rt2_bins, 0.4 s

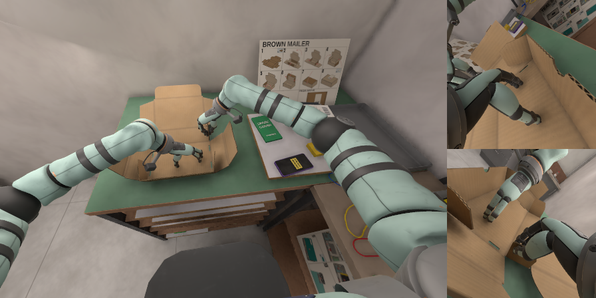R 562 -16 64, 1 0 -100, 5 100 0, 0, tips 11 32 103, 18 41 104, 2 42 104. L 469 66 14, 1 -1 -100, -19 98 -1, 72, tips 13 3 104, 18 -80 105, 4 -83 105. Base. Head -8 44. Camera 158 -12 503, 59 -10 -80, -14 -99 2

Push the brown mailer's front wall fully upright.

0 114 127 124 128 128 128 254 129 128 127 128 128 128 128 128 128 129 128 127 128 128 128 40 127 127 128 128 128 128 128 129 129 128 128 128 128 128
